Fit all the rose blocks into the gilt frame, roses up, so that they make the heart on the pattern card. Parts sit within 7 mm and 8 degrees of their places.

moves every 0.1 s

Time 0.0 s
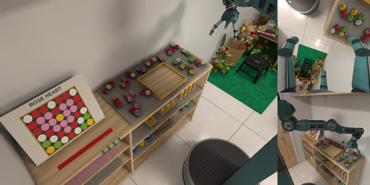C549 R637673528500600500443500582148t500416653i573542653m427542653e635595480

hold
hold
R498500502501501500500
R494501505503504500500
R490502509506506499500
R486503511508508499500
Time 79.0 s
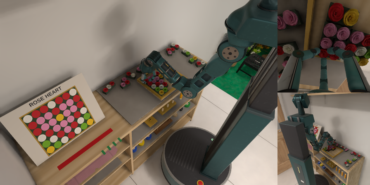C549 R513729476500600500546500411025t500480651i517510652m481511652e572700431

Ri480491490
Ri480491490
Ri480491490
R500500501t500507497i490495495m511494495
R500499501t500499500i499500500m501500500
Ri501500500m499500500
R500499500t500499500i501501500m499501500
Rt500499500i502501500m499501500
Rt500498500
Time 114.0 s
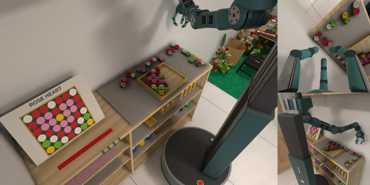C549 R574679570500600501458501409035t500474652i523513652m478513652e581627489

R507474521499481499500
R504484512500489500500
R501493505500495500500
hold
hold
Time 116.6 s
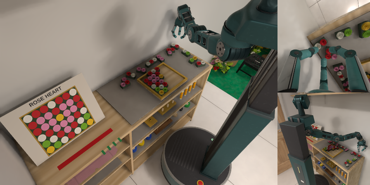C549 R576711576501600500476500403035t500474652i523513652m478513652e583656494

R500523500e500524500
R499521500e500524500
R499518499e500523500
R500512499e500518500
R500507500e501508500
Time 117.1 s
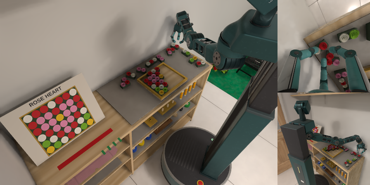C549 R576721576501600500476500403035t500474652i523513652m478513652e583667494

hold
R500500500
hold
hold
hold
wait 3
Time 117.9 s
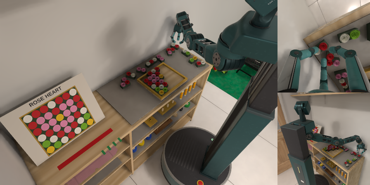C549 R576721576501600500476500403035t500474652i523513652m478513652e583667494

R501509501500499501500
R501518502
R501523502
R500520501
R500515500
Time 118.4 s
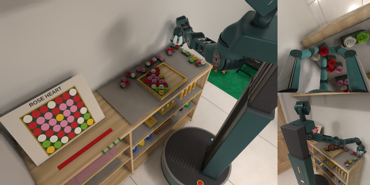C549 R576730577500600500477500403035t500474652i523513652m478513652e583666495

R500509500
R500504500
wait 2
Rm499500501
Rt500503500i498499500m501499501
Rt500505500i496498500m503498500
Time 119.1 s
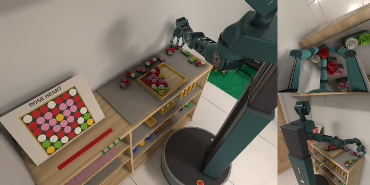C549 R576732577500600500477500403035t500474652i522513652m478513652e583665495

Rm504498500
R500501500t500505500i496498500m505497500
Rt500499500i501500500
Rt500504498i495497498m504498498
Rt500510495i487493494m511494494
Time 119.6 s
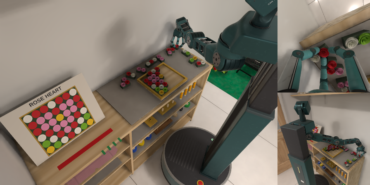C549 R576731577499600500477500403029t500477653i520512653m481511653e583665495

Rt500517492i480488489m518490489
Rt500512495i486491492m513493493
R500501500i486492493m512493494
hold
R500497500t500512495i485491493m513493494
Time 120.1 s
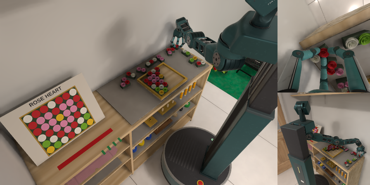C549 R576732577500600500477500403026t500479652i519511652m482510651e583665495

R500491500t500513495i484490492m514492493
R500482501i484490492
R500474499i484490492
R499471497
R498473493500499500500
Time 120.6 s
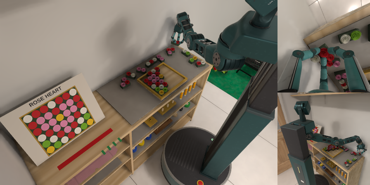C549 R576722576500600500477500403026t500479652i519511652m482510651e583668494

R495479485t500514493i482489490m516491491
R493486475499498500500t500515493i481488490m517490491
R490491462499496500500t500516493i481488489
R488494451500495500500i481488489
R486499444499495500500i481488489
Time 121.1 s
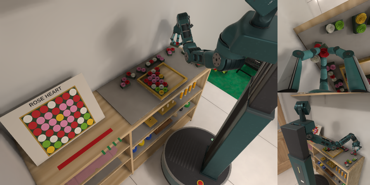C549 R572714558499600501483501401025t500479652i519511652m482510651e582684484

R486504445499494500500
R487507451499494500500
R490508460499495500500
R493507472498497499500i481487489
R495505483
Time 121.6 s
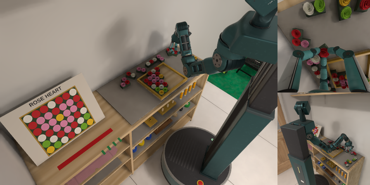C549 R567717537500600501491501400025t500479652i519511652m482510651e580700469

R497502493499499500500i481487489
Ri481487489
Ri481487489
Ri481487489
Ri481487489
Ri481487489
Ri481487489
Ri481487489
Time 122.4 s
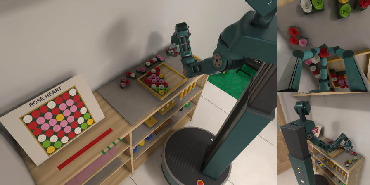C549 R566718536500600500491500400025t500479652i519511652m482510651e580700469

R500501500i481487489
R500505500500498500500i481487489
R500509499500496500500i481487489
R500514500500496500500i481487489
R500517500i481487489
